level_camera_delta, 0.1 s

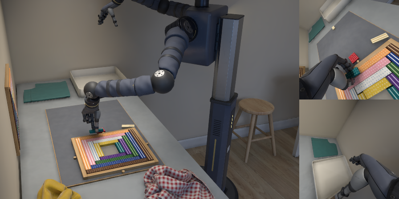R -243 373 1952, 0 100 0, -88 0 47, 96, tips 15 -12 123, 21 106 124, 4 106 125, -13 107 122, -28 104 102. L -239 741 1335, 8 96 -25, 31 -26 -91, 21, tips 14 -27 125, 23 -64 125, 6 -63 126, -10 -41 62, -21 -40 57. Base. Camera 804, 1 40 91, 100 -1 0

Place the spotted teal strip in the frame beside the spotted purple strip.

R500500500 L530501452496498497485t500497500i500501500m500501500r500500500l500500500 B500500500
